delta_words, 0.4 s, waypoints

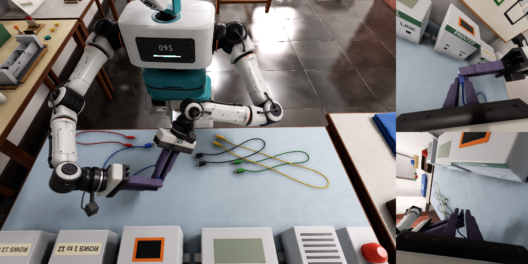R -144 643 235, 75 64 15, -63 77 -13, 21. L -142 647 263, -45 66 -60, -76 -64 -14, 16. Base. Camera 1544, -1 82 57, 100 1 0

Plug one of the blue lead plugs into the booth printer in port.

R left 12 up 10 near 2 open 9 L up 1 tipaway 0 close 16 B500500500
